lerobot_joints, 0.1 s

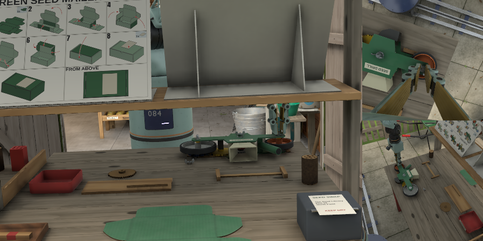R joints -40 44 113 0 23 30, 572 450 939, 0 0 -100, -17 99 0, 15. Torso joints 231. Camera 2398 171 1363, -98 -3 -21, -2 100 -5
{"j1.pos": -39.8, "j2.pos": 44.1, "j3.pos": 113.5, "j4.pos": -0.1, "j5.pos": 22.6, "j6.pos": 30.3, "grip.pos": 8, "t1.pos": 231.5}

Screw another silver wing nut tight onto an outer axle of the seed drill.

{"j1.pos": -39.7, "j2.pos": 44.2, "j3.pos": 113.5, "j4.pos": 0.1, "j5.pos": 22.5, "j6.pos": 50.1, "grip.pos": 1, "t1.pos": 231.4}
